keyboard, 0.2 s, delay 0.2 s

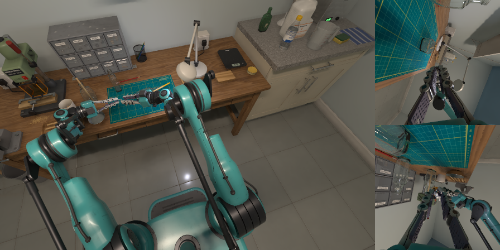R -347 744 611, -95 28 15, -16 -1 -99, 20. L -409 749 607, 81 18 56, -16 -84 52, 7. Camera 865, 0 86 51, 100 0 0

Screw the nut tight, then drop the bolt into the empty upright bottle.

R> d34 f6 s19 i4 l8 z15 L> a3 r9 w5 k1 q1 j8 x6
